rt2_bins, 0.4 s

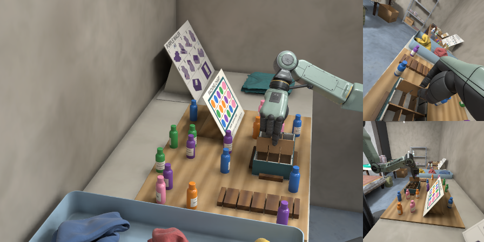R 503 -183 137, 6 7 -100, 73 68 9, 0, tips 19 46 149, 22 63 150, 8 54 75, -14 52 68. Base. Camera 1314 937 908, -35 -82 -46, -92 39 0

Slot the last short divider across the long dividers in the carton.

0 128 128 124 130 128 125 255 128 128 128 128 128 128 128 128 128 128 128 128 128 128 128
